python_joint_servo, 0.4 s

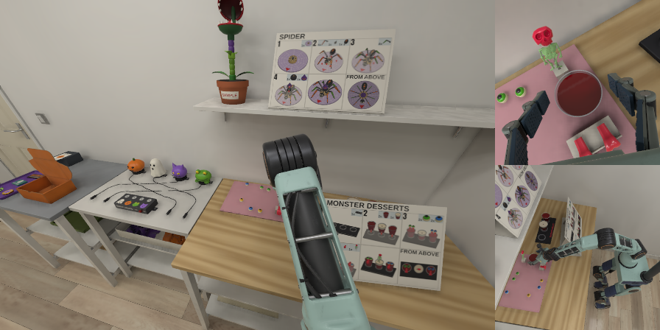R joints -20 47 -20 94 -56 12 -91, 730 -24 91, 60 -29 -75, -44 -90 0, 100. Torso joints 357. Base. Head 5 31. Camera 10 143 697, 85 7 -52, 9 -100 0
arm.servo_j([-0.353, 0.819, -0.342, 1.635, -0.980, 0.202, -1.580])
arm.gripper.move(0.100)
torso.move(0.357)
base.move(0.000, 0.000, 0.000)
head.move(0.086, 0.543)

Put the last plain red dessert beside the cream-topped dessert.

arm.servo_j([-0.358, 0.845, -0.353, 1.621, -0.983, 0.189, -1.565])
head.move(0.085, 0.541)
